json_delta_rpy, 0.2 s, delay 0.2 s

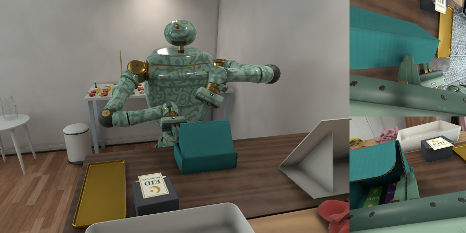R 536 -111 115, 97 1 -24, 2 -100 2, 2. L 511 -9 181, 38 -49 -78, -20 -87 45, 0. Base. Camera 1374 -312 518, -92 20 -34, 22 98 0

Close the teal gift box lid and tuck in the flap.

{"right": {"grip": 0.00}, "left": {"position": {"x": 6.7, "y": -0.3, "z": -10.4}, "rotation": {"roll": 0.2, "pitch": -1.4, "yaw": 0.0}}}
